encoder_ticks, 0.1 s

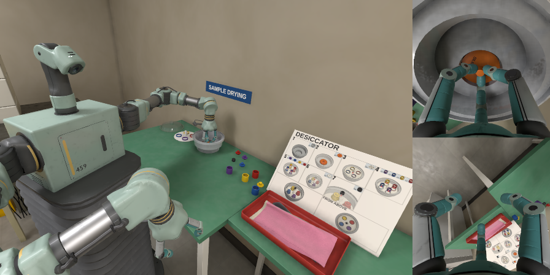R joints 86 30 -76 101 -112 97 132, 489 -30 136, -1 39 -92, 0 92 39, 80, tips 0 -48 147, 41 24 147, -42 24 147. L joints 88 110 -94 97 -121 100 96, 210 663 42, 0 0 -100, -76 65 0, 10, tips 0 12 146, 13 -8 146, -10 -6 146. Torso joints 344. Base. Camera 725 -332 616, -42 79 -44, 87 48 3
3030,2386,1183,3203,768,3147,3548,80,0,-48,147,41,24,147,-42,24,147,3044,3298,979,3150,674,3191,3137,10,0,12,146,13,-8,146,-10,-6,146,344,0,0,2048

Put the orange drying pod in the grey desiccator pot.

3030,2386,1183,3202,768,3147,3547,80,0,-49,147,42,24,147,-42,24,147,3048,3296,963,3148,680,3174,3144,0,1,0,139,-4,4,134,3,0,138,344,0,0,2048
